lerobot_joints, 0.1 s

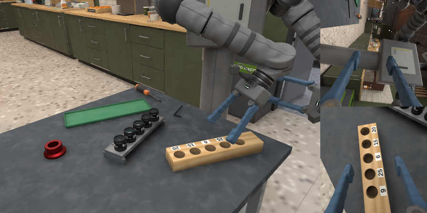R joints 93 -2 -116 83 -143 122 110, 535 -47 891, 23 -57 -79, -92 -39 1, 100. L joints 34 36 -39 81 -94 137 -51, 382 139 961, -66 -75 0, -1 1 100, 64. Camera 1164 -168 1281, -89 -9 -46, -10 100 -1
{"right_j1.pos": 93.4, "right_j2.pos": -1.8, "right_j3.pos": -115.7, "right_j4.pos": 82.8, "right_j5.pos": -143.1, "right_j6.pos": 122.3, "right_j7.pos": 109.9, "right_grip.pos": 81, "left_j1.pos": 34.2, "left_j2.pos": 36.1, "left_j3.pos": -38.9, "left_j4.pos": 80.9, "left_j5.pos": -94.3, "left_j6.pos": 136.9, "left_j7.pos": -50.8, "left_grip.pos": 52}

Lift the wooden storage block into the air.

{"right_j1.pos": 93.0, "right_j2.pos": -2.3, "right_j3.pos": -115.5, "right_j4.pos": 82.0, "right_j5.pos": -143.5, "right_j6.pos": 122.1, "right_j7.pos": 110.4, "right_grip.pos": 81, "left_j1.pos": 34.1, "left_j2.pos": 36.0, "left_j3.pos": -38.9, "left_j4.pos": 80.8, "left_j5.pos": -94.3, "left_j6.pos": 136.8, "left_j7.pos": -50.5, "left_grip.pos": 52}
